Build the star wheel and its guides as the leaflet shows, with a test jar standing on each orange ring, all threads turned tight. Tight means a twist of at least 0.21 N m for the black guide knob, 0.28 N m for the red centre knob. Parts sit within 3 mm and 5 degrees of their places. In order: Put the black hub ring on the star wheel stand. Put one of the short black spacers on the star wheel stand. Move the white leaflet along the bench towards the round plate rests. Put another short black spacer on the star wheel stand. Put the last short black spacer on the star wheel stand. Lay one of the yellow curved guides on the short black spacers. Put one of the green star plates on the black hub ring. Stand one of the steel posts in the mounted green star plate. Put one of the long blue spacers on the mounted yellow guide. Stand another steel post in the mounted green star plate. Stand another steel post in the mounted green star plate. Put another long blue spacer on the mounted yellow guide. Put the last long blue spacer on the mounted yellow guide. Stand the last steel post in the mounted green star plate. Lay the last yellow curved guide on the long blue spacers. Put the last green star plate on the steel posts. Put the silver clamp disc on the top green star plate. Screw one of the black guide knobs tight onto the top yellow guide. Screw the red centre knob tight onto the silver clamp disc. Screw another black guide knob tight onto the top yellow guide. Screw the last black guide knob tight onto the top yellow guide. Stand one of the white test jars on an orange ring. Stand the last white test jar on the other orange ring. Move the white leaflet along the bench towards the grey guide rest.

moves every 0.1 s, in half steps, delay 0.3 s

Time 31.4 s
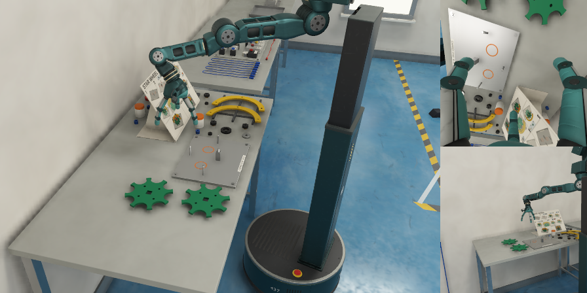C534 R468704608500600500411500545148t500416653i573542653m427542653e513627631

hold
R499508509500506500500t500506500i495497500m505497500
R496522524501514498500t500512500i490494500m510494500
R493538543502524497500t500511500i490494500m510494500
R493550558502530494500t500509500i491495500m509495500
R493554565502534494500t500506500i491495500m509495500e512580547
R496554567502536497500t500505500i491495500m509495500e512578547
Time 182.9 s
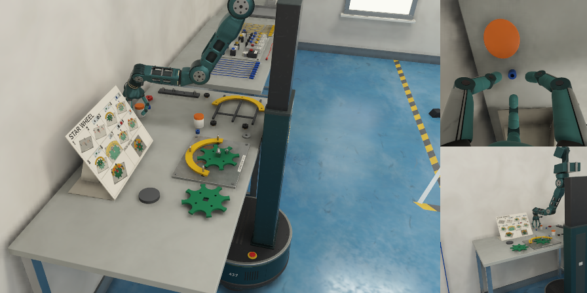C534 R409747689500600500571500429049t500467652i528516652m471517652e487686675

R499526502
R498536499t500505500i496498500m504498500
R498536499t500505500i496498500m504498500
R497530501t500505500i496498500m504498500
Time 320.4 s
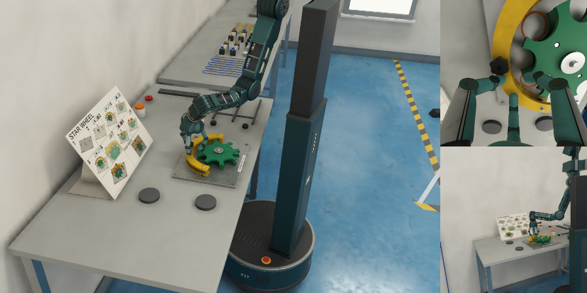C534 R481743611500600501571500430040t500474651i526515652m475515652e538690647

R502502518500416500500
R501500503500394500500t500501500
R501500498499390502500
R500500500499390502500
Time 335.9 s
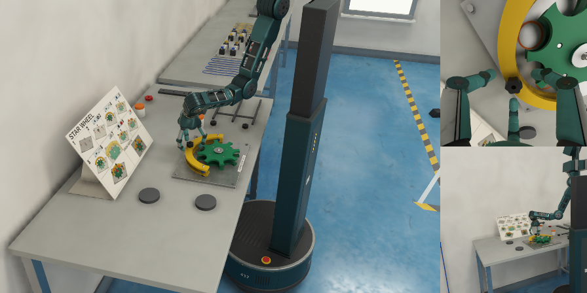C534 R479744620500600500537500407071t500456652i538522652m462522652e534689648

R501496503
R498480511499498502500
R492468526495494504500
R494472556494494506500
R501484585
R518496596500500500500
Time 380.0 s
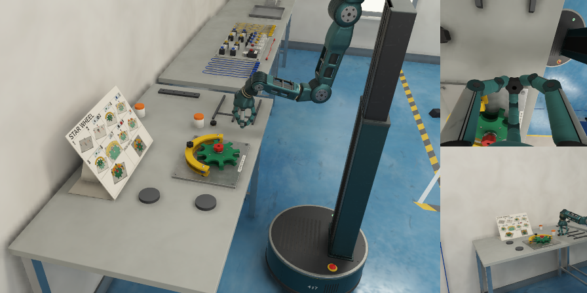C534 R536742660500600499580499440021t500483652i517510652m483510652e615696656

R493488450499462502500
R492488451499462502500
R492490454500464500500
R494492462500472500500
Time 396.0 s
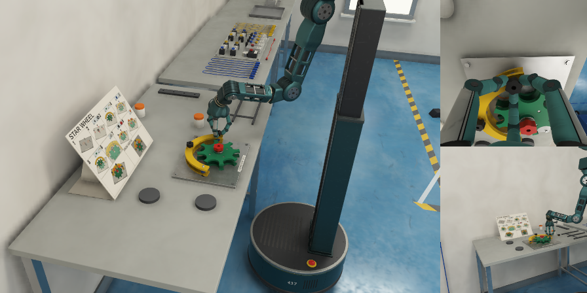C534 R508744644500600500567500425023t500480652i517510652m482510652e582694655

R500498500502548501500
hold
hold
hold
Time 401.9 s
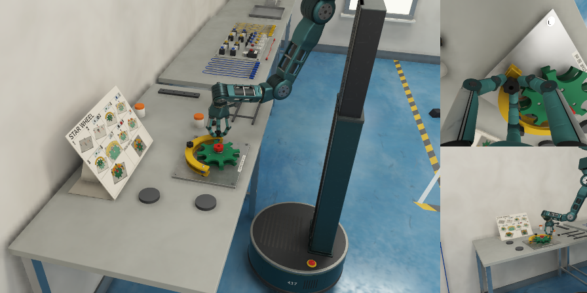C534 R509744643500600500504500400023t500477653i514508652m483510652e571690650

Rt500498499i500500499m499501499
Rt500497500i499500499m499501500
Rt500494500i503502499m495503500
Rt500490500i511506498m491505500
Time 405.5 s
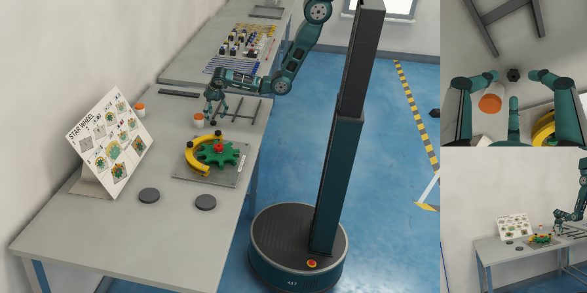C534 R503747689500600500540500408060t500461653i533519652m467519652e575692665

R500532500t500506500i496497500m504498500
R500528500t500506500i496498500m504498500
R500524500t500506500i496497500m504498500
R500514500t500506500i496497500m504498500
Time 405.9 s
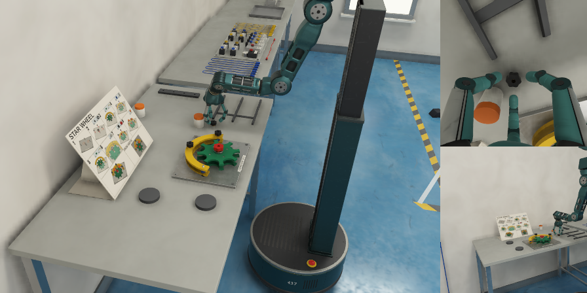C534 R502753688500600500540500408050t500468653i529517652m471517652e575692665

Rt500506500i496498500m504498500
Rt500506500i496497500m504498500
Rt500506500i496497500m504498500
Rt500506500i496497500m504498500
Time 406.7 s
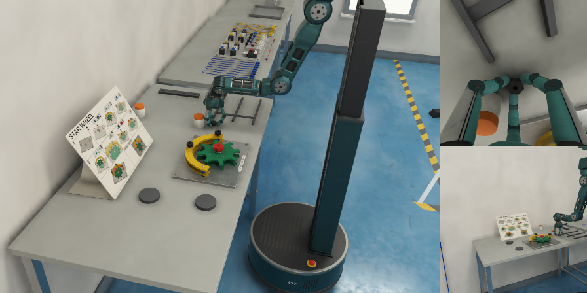C534 R502757689500600500540500408026t500483653i520511653m479512652e575692665

R500502500t500514492i482490490m517490491
Rt500513494i484491492m516491492
Rt500504498i495497498m505497498
Rt500498501i501501501m498501501
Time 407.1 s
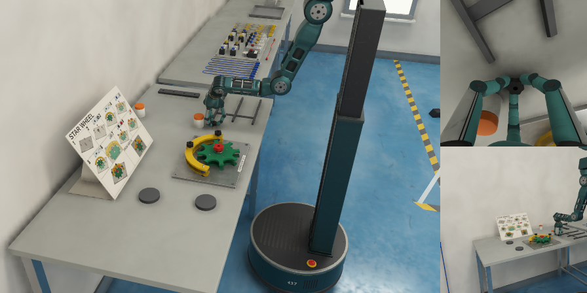C534 R502757689500600500540500408023t500485653i518511653m481511653e575692665

Rt500497501i502501501m498501501
Rt500497500i503501500m497502500
Rt500497500i503502500m497502500
Rt500493500i505503500m495503500
Rt500488500i508505500m492505500
Rt500484499i512507499m488507499
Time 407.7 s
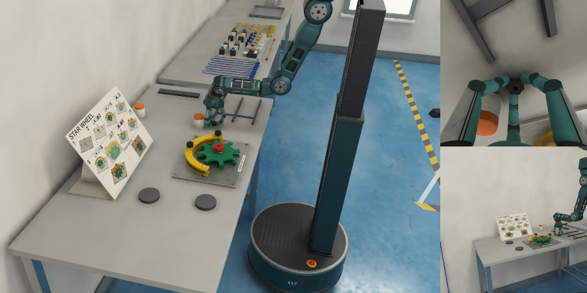C534 R502757689500600500540500408028t500482653i521512653m479512653e575692665

Rt500486499i510506499m489506499
Ri506503500m494503500
Ri501501500m499500500
hold
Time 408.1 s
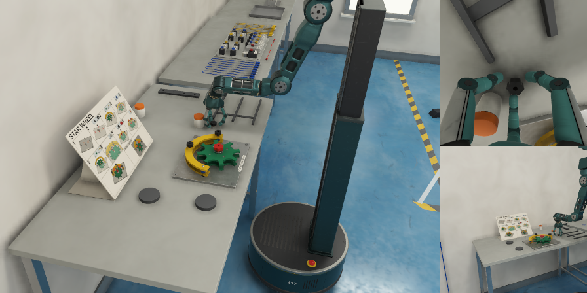C534 R502757689500600500540500408053t500467653i530517653m469518652e575692665

hold
R500498500
R500486500
R500474500
R500468500
R500466500
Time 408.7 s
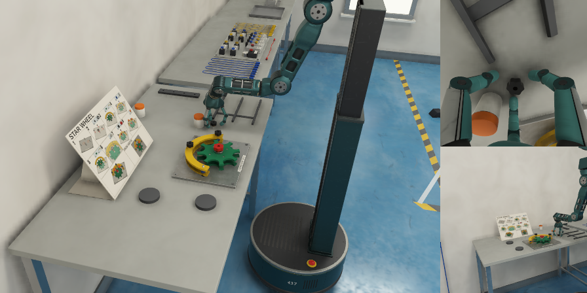C534 R502757689500600500540500408061t500461652i533519653m466520652e575692665

R500466500
R500470500
R500480500
hold
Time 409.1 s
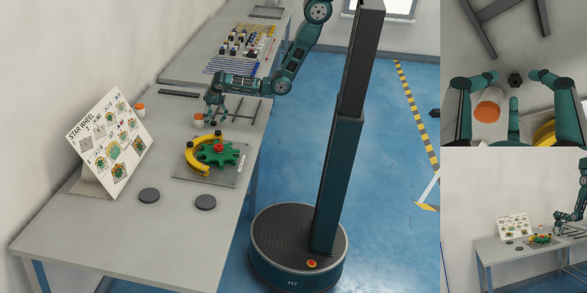C534 R502751689500600500540500408061t500461652i533519653m466520652e575692665

hold
hold
R499518497t500505500i495497500m504498500
R502536494500502500500
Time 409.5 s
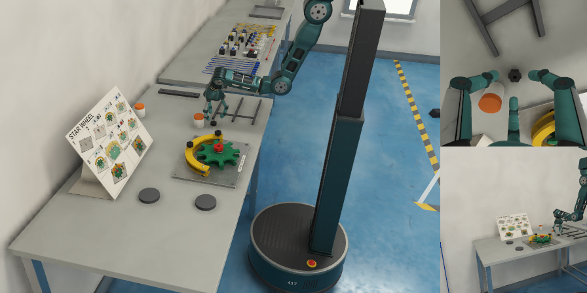C534 R502747689500600500540500408061t500461652i533519653m466520652e575692665

R502540494t500505500m504498500
R502532497500502500500t500505500i495497500m504498500
R500528500t500505500m504498500
R500524500t500505500i495497500m504498500
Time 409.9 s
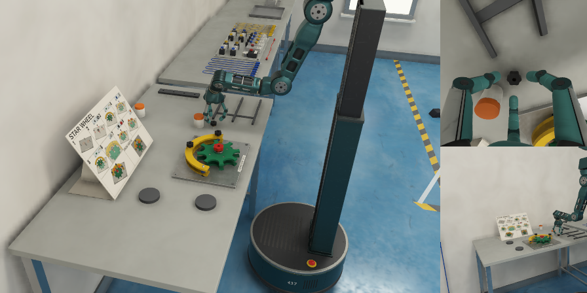C534 R503751688500600500539500408053t500466652i529517653m469518652e575692665

R500514500t500505500i495497500m504498500
Rt500505500i495497500m504498500
Rt500505500i495497500m504498500
Rt500505500i495497500m504498500
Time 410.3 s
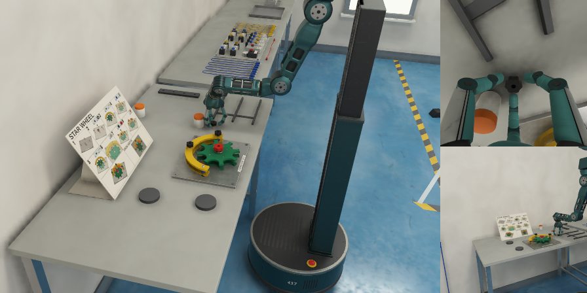C534 R503757688500600500539500408042t500472652i524514653m473515652e575692665

Rt500505500i495497500m504498500
Rt500505500i495497500m504498500
Rt500502500i498499500m504498500
Rt500499500i500500499m504498500
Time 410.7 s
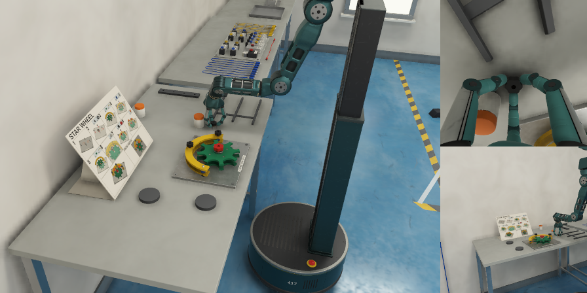C534 R503757688500600500539500408030t500478652i519511653m478513652e575692665

Rm504498500
Rt500504499i495497498m503498499
Rt500511496i486492494m510494495
Rt500515494i482490491m515491491
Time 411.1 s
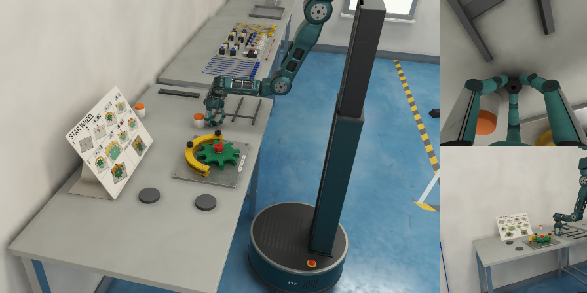C534 R503757688500600500539500408026t500479653i518510653m481511653e575692665

R500498500t500513494
R500480500
R500458500
R501444496500498500500
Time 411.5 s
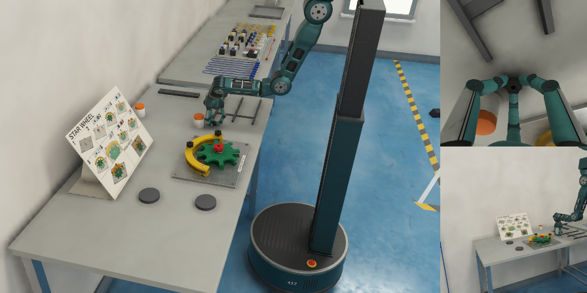C534 R503757688500600500539500408022t500481653i516509652m483510652e575692665

R505444489500494500500
R518454466501484498500
R530464441501474498500
R538476422501466498500t500513494i482490490
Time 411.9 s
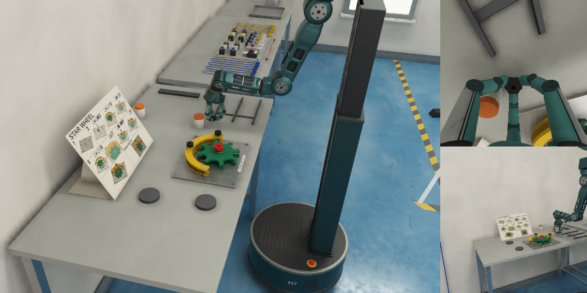C534 R503748687500600500540500408022t500481652i516509652m483510652e576692665

R541486417500462500500t500515493i480489489m517490491
R544494416498460499500t500517492i478488487m519489489
R544496416498460499500t500517491i477488486m520489488
R543498418498462499500i477488486
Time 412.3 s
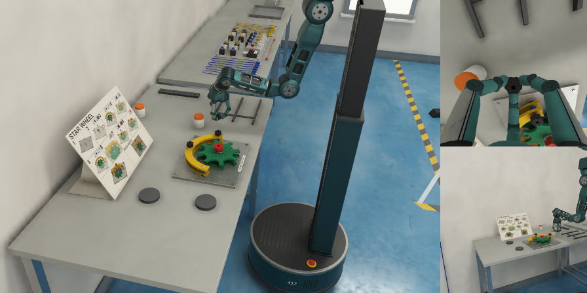C534 R509742674500600501557501418022t500481652i516509652m483510652e583694662

R543500418499462497500i477488486
R543500418499462497500
R544498419498462499500
R546498420498462499500
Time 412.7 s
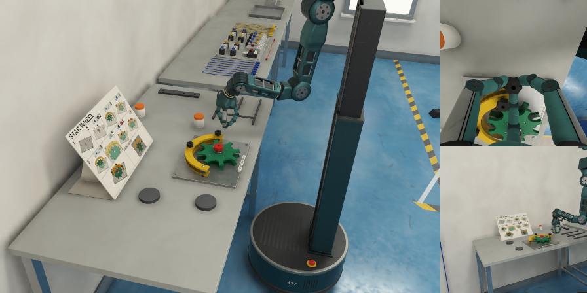C534 R518741657501600501578500437021t500481652i516509652m483510652e594696661

R546498420498460499500
R544498419498460499500
R546500420497462498500i477488486
R546498420497462498500i477488486
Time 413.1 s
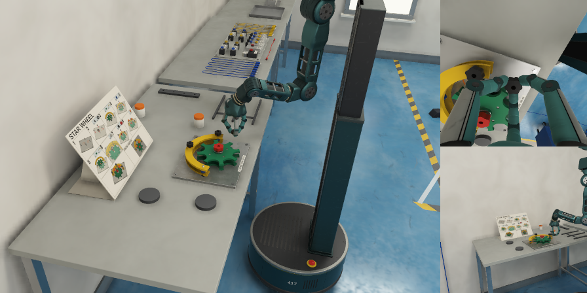C534 R528740640501600502592500462021t500481652i516509652m483510652e600696662

R546498420498462499500i477488486m519489489
R546498420498462499500i477488486
R548498421498462499500i477488486
R548498421497460498500i476488486
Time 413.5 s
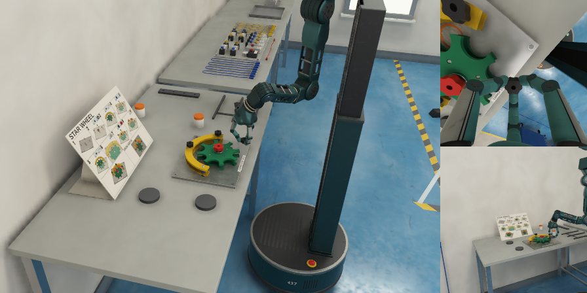C534 R538740623501600501599499489021t500481652i516509652m483510652e603697663

R549496422497460498500i476489486
R551496421498462499500i476489486
R551496421498462499500t500515493i479490488m516491491
R551498421498462499500t500516492i477489487m518490490
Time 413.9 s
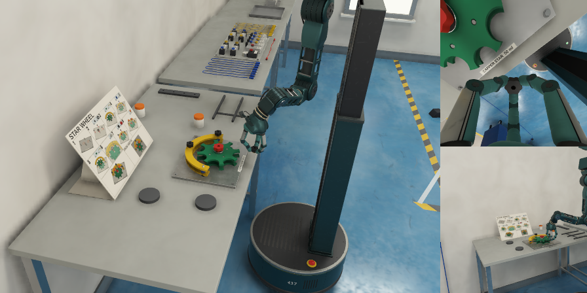C534 R548740606501600501598498518021t500481652i516509652m483510652e601697662

R551496421498462499500t500517492i476489486m520489489
R553496420498462499500t500515493i479491488m516491491
R555496421497460501500t500516492i477489487m518490490
R555496421497460501500t500515493i479491488m516491491
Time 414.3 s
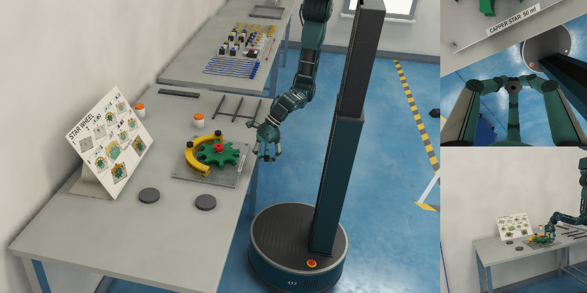C534 R559739589501600501590498544021t500481652i516509652m483510652e599696657

R554494423498462499500t500516492i477490486m518490490
R553494425498464499500t500517491i476489485m519489489
R551494428498466499500i476489486
R542496441498472499500i476489486
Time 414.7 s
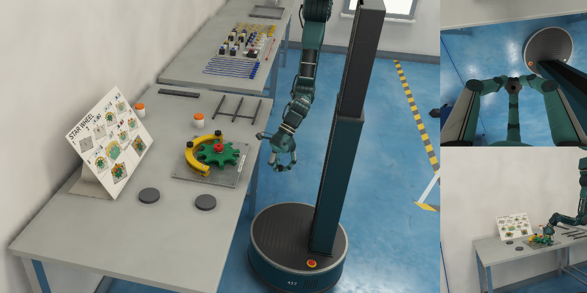C534 R570738573500600501573499568021t500481652i516509652m483510652e598695648

R531496458499478502500i476489486
R516498479t500512495i482493491m513493494
R506498494498496499500i482493491m513493494
Ri482493491
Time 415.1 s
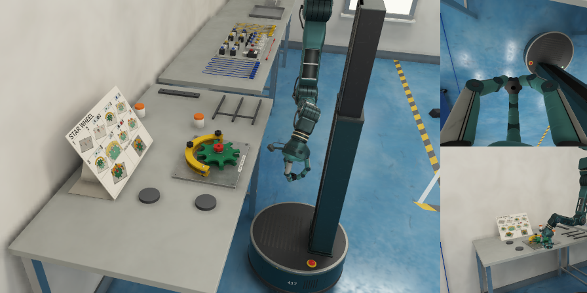C534 R580737559500600501556499583021t500481652i516509652m483510652e598693638

Ri481493490
Ri481493490
Ri481493490
Ri481493490 B503500500
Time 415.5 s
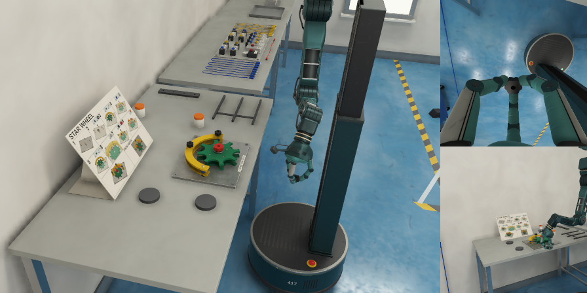C534 R581737557500600500553500585022t500481652i516509652m483510652e599692636

Ri481493490 B512500500
Ri481494490 B525500501
Ri481494490 B539500501
Ri481494490 B550500501
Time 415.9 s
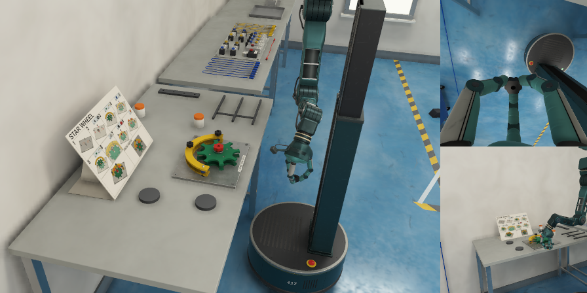C534 R581737557500600500553500585022t500481652i516509652m483510652e598692636

Ri481494490m514493493 B558500501
Ri481494490m514493493 B563500502
Ri481494490 B565500502
Ri481494490 B564500502
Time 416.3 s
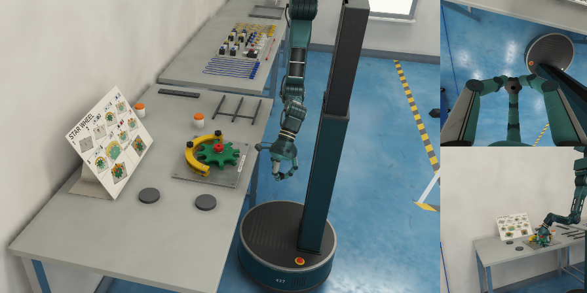C534 R564737561500600500553500585022t500481652i516509652m483510652e584692640

Ri481494490 B560500502
Ri481494490 B553500502
Ri481494490 B543500502
Ri481494490 B531500501
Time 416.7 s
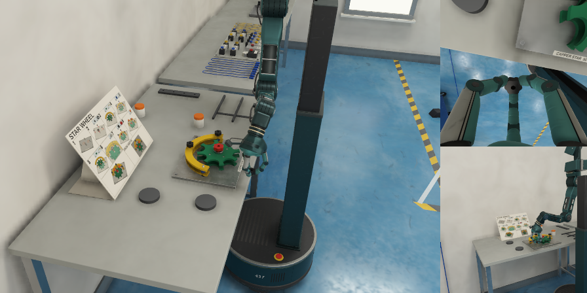C534 R538737567500600500553500585022t500481652i516509652m483510652e558692646

Ri481494490 B517500500
Ri481494491 B506500496
Ri481494491 B500500484
Ri481494491 B499500466
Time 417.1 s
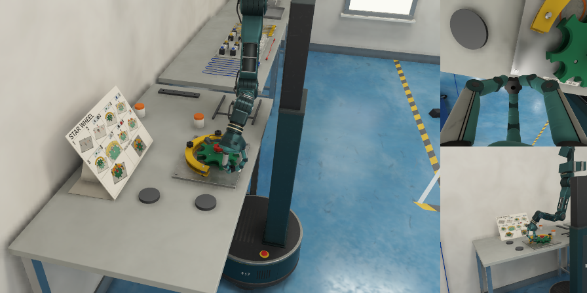C534 R521737571501600500552499585022t500481652i516509652m483510652e540692650

Rt499512495i481494491m514492493 B500500448
R493500503t499512495i481494491 B500500437
Rt499512495i481494491 B500500434
Rt499512494i481494490 B500500439
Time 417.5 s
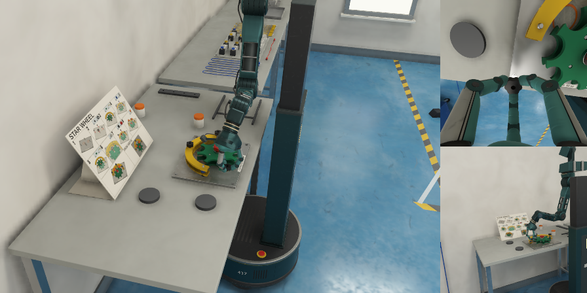C534 R516737573500600500557500582022t500481652i516509652m483510652e537692651

Rt499512494i481494490 B501500450
Rt499512495i481494491 B500500465
Rt499512495i481494491 B500500484
R501500498t499512495i481494491
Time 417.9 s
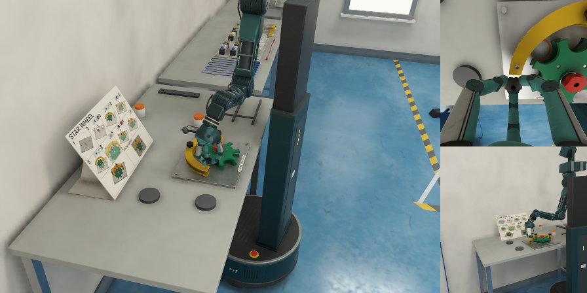C534 R498737583501600500571500570022t500481652i516509652m483510652e534692656

Rt499512495i481494491
Rt499512495i481494491
Rt499512495i481494491
Rt499512495i481494491
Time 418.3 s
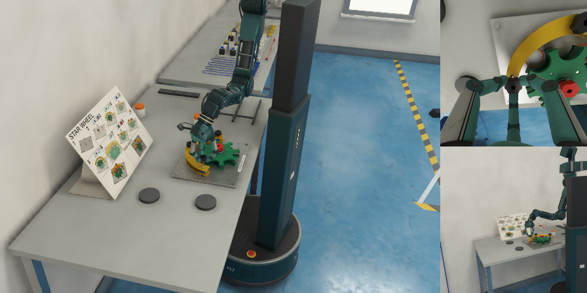C534 R494737586500600500575500567022t500481652i516509652m483510652e533692657

Rt499512495i481494491
Rt499512495i481495491
Rt499512495i481495491
Rt499512495i481495491
Rt499512495i481495491
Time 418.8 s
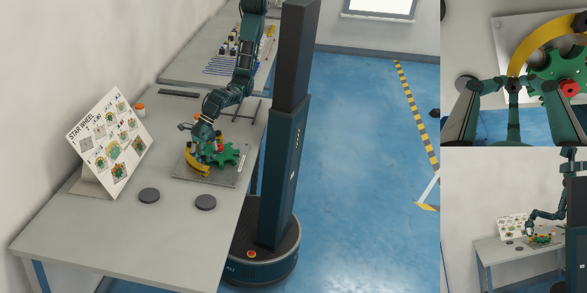C534 R494737586500600500574500567022t500481652i516509652m483510652e533692657

R500498500t499512494i481495490
R501496498t499512494i481495490
R501502496t499512495i481495491
R501516498t499512495i481495491m515492493
R500522500t499512495i481495491
Rt499512495i481495491
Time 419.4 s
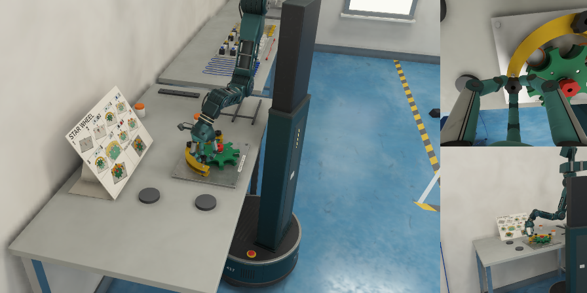C534 R495737586500600500574500567022t500481652i516509652m483510652e533692657

R500504500t499512495i481495491
Rt499512495i481495491
Rt499512495i481495491
R500504500t499512495i481495491
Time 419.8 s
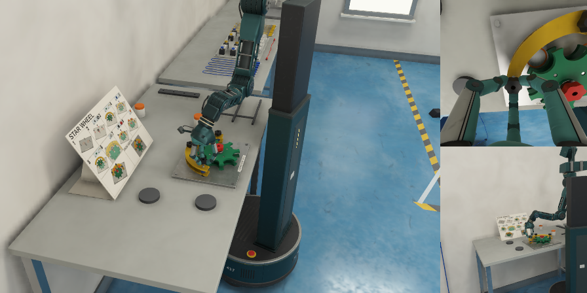C534 R495740585500600500574500567022t500481652i516509652m483510652e533692657

R502510501t499512495i481495491
R502514501t499512494i481495490m515492492
R502514501t499512494i481495490
R500510500500520500500t499512495i481495491
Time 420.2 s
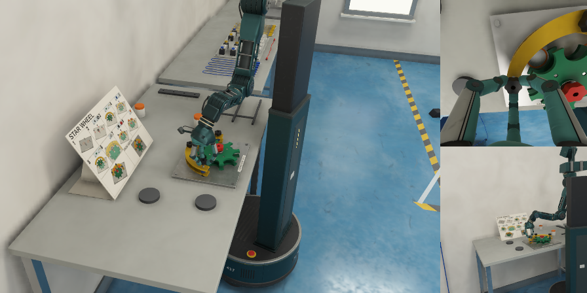C534 R495741585500600500574500567022t500481652i516509652m483510652e533692657

R503506499500562500500t499512495i481495491
R503504499500598500500t499514494i479494489m516491491
R503506499500612500500t499516493i477493488m518490490
R501504498502614501500t499517492i475492486m520489489
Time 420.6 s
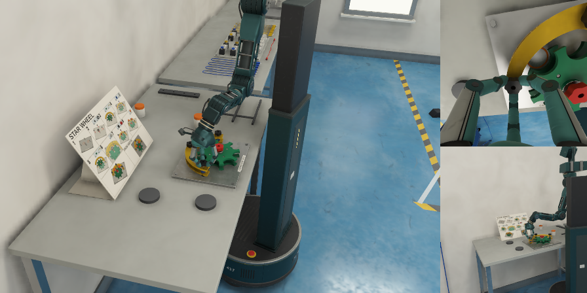C534 R495743586501600500581500559021t500481652i516509652m483510652e533692657

R501504498503614499500t499517492i475492486
R500502500503594499500t499517492i475492486
R500498500502552501500t499517492i475492486
R500496500t499517492i475492486
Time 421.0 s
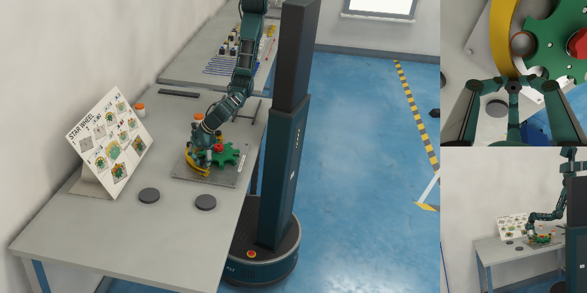C534 R495743586500600499599500484021t500481652i516509652m483510652e532689648

Rt499517492i475492486
R500496500t499512494i480495490m515491492
Rt499513494i479494490m516491492
Rt499515493i477493488m518489490
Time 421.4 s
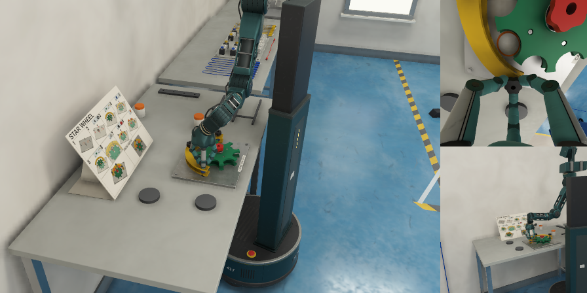C534 R495743586499600500588501453021t500481652i516509652m483510652e530685640

R503496499500498500500t499509496i487496494m511494495
R507496497500492500500t500501500i499500500m501499500
R509494497500490500500t500499500i501500500m499500500
R513494494t500499500i501501500m499501500
R512496493t500500499i502501499m498501499
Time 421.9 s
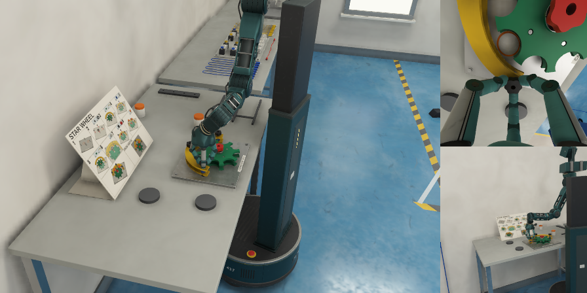C534 R495743585499600500589501454022t500480652i516509652m483510652e530685640

Rt500501499i503502500m497502500
Rt500497498i508504500m493504500
Rt500496497i507504500
Ri506503500
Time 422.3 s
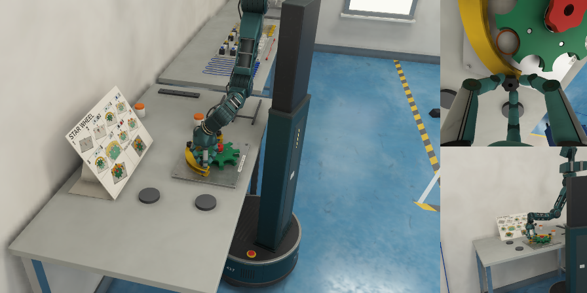C534 R496742585499600500590501457029t500473654i518510652m481511652e531685640

hold
R510500507t500500501m499501500
R525502517t500501501
R539502517
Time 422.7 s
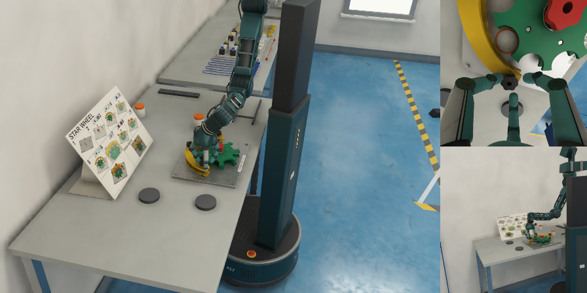C534 R497742584500600500591501458042t500469651i525514652m475514652e531685640

R548502503
R544502481t500506499
R528502458
R503500449t500507498
